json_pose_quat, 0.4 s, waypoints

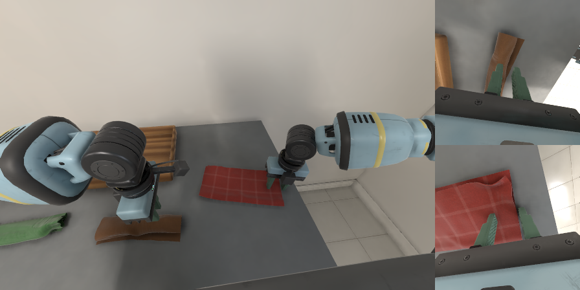R 444 -248 13, 1 5 -100, -22 -98 -5, 41. L 351 119 122, 0 0 -100, -100 1 0, 18. Base. Head -7 45. Camera 166 -9 510, 71 -9 -70, -12 -99 0
{"right": {"position": [0.444, -0.248, 0.013], "rotation": [0.023, -0.994, 0.109, -0.002], "gripper": 0.041}, "left": {"position": [0.351, 0.119, 0.122], "rotation": [0.001, 0.703, -0.711, -0.001], "gripper": 0.018}, "base": [0.000, 0.000, 0.000], "head": [-0.120, 0.779]}

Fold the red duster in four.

{"right": {"position": [0.444, -0.248, 0.009], "rotation": [0.027, -0.994, 0.109, -0.002], "gripper": 0.036}, "left": {"position": [0.352, 0.119, 0.122]}, "head": [-0.118, 0.779]}
